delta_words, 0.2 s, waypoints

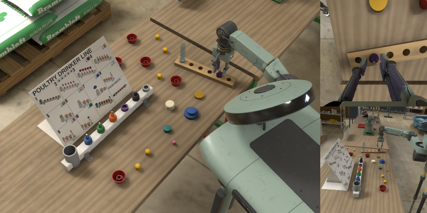R 286 1464 1342, 0 100 0, -77 0 64, 34. Base. Camera 1528, 0 79 61, 100 0 0

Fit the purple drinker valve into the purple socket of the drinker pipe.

R down 11 tipaway 0 B500500500
